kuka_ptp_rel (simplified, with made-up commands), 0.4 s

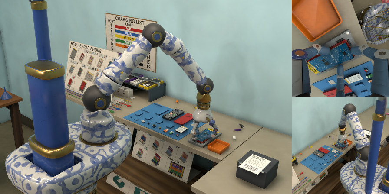R joints 26 39 -8 103 9 39 -159, 463 -248 22, -1 1 -100, -49 87 1, 54, tips 0 -35 137, 30 17 137, -30 17 137. Torso joints 511. Base. Camera -786 -1014 838, 69 61 -39, 66 -75 0

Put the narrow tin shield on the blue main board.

PTP_REL {A1 -0.13, A2 -0.37, A3 -0.04, A4 -0.04, A5 -0.11, A6 0.42, A7 0.19}
GRIP(55.5)
